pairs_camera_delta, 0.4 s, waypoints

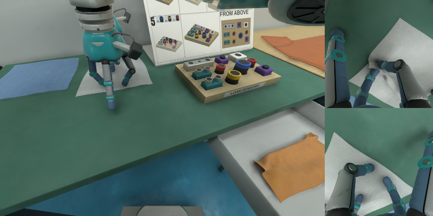R -121 -66 327, -3 67 74, -98 11 -14, 26, tips 0 -20 122, 96 0 109, 0 20 123, -94 0 111. L -165 -173 433, 1 72 70, 99 -12 12, 0, tips 0 6 121, 81 0 120, 0 -7 120, -76 0 122. Base. Head 0 46. Camera 982, 0 -70 -72

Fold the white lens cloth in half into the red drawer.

R: position x=+0 y=-3 z=-3 rotation rx=-0.3 ry=+0.0 rz=+0.1 grip=+40 thumb thumb_x=+0 thumb_y=-24 thumb_z=+0 index index_x=+1 index_y=+0 index_z=-1 middle middle_x=+0 middle_y=+16 middle_z=+0 ring ring_x=-2 ring_y=+0 ring_z=-2 | L: position x=+0 y=-6 z=-6 rotation rx=+0.4 ry=-0.4 rz=+0.3 thumb thumb_x=+0 thumb_y=-19 thumb_z=-14 index index_x=+0 index_y=+0 index_z=+0 middle middle_x=+0 middle_y=+26 middle_z=-21 ring ring_x=-1 ring_y=+0 ring_z=-1 | base forward=+0 left=+0 turn_left=+0.0 | head pan=-0.1 tilt=+0.0
